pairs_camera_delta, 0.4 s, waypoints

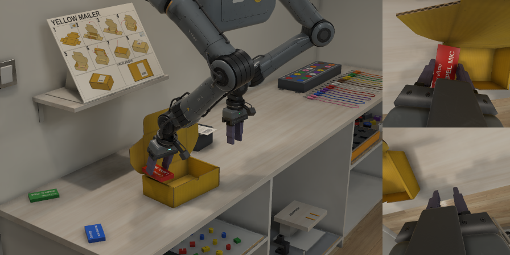R 161 43 2247, 0 94 35, 68 -26 69, 35. L -113 136 2044, -24 74 62, 78 -23 58, 54. Base. Camera 969, -1 -94 -35

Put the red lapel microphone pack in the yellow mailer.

R: position x=+0 y=+0 z=+0 rotation rx=-0.1 ry=+0.0 rz=+0.1 | L: position x=+44 y=-6 z=+46 rotation rx=+0.0 ry=-7.6 rz=-2.4 grip=-4 | base forward=+0 left=+0 turn_left=+0.0
